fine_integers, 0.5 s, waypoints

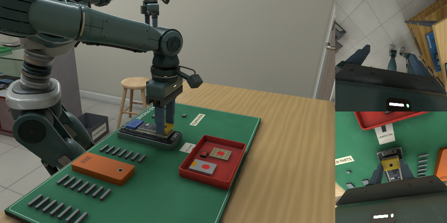R 277 -483 64, 0 0 -100, -70 -71 0, 45. L 453 242 196, 0 0 -100, 0 -100 0, 110. Base. Camera 65 -1098 383, 31 86 -40, 94 -33 1
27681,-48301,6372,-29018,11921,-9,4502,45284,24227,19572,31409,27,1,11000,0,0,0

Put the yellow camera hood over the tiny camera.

27689,-48370,4828,-29018,11923,-8,3201,45281,24227,19572,31408,25,-3,11000,0,10,-3
